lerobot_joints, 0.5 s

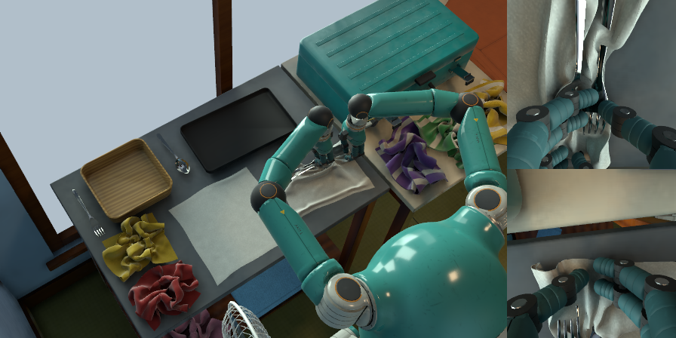R joints 106 61 -72 99 91 -87 -118, 534 -160 797, -2 1 -100, -100 2 2, 4, tips 0 -11 145, 12 10 146, -12 10 147. L joints 115 29 -73 72 -90 83 67, 559 -66 809, 1 -13 -99, 100 -1 1, 4, tips 0 15 145, 12 -2 146, -12 -10 145. Torso joints 348. Base. Camera -211 707 2466, 43 -29 -85, -53 -85 2
{"right_j1.pos": 106.0, "right_j2.pos": 61.5, "right_j3.pos": -71.7, "right_j4.pos": 98.5, "right_j5.pos": 90.9, "right_j6.pos": -87.4, "right_j7.pos": -117.9, "right_grip.pos": 3, "right_thumb_x.pos": 0.0, "right_thumb_y.pos": -11.1, "right_thumb_z.pos": 145.4, "right_index_x.pos": 11.5, "right_index_y.pos": 10.0, "right_index_z.pos": 146.3, "right_middle_x.pos": -11.5, "right_middle_y.pos": 9.6, "right_middle_z.pos": 146.6, "left_j1.pos": 115.4, "left_j2.pos": 29.4, "left_j3.pos": -73.0, "left_j4.pos": 72.3, "left_j5.pos": -89.6, "left_j6.pos": 83.4, "left_j7.pos": 66.8, "left_grip.pos": 3, "left_thumb_x.pos": 0.0, "left_thumb_y.pos": 15.0, "left_thumb_z.pos": 144.7, "left_index_x.pos": 11.5, "left_index_y.pos": -1.9, "left_index_z.pos": 146.4, "left_middle_x.pos": -11.5, "left_middle_y.pos": -10.3, "left_middle_z.pos": 144.8, "t1.pos": 348.5, "forward.pos": 0.0, "left.pos": 0.0, "turn_left.pos": 0.0}

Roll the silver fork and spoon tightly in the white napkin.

{"right_j1.pos": 105.8, "right_j2.pos": 61.3, "right_j3.pos": -71.8, "right_j4.pos": 98.3, "right_j5.pos": 90.9, "right_j6.pos": -87.4, "right_j7.pos": -118.0, "right_grip.pos": 4, "right_thumb_x.pos": 0.0, "right_thumb_y.pos": -12.6, "right_thumb_z.pos": 146.5, "right_index_x.pos": 11.5, "right_index_y.pos": 10.4, "right_index_z.pos": 146.4, "right_middle_x.pos": -11.5, "right_middle_y.pos": 9.6, "right_middle_z.pos": 146.6, "left_j1.pos": 114.6, "left_j2.pos": 31.5, "left_j3.pos": -72.9, "left_j4.pos": 74.3, "left_j5.pos": -89.6, "left_j6.pos": 83.3, "left_j7.pos": 66.6, "left_grip.pos": 0, "left_thumb_x.pos": 0.0, "left_thumb_y.pos": 8.0, "left_thumb_z.pos": 141.9, "left_index_x.pos": 11.5, "left_index_y.pos": 4.1, "left_index_z.pos": 143.8, "left_middle_x.pos": -11.5, "left_middle_y.pos": -7.7, "left_middle_z.pos": 143.8, "t1.pos": 348.3, "forward.pos": 0.1, "left.pos": 0.0, "turn_left.pos": 0.0}
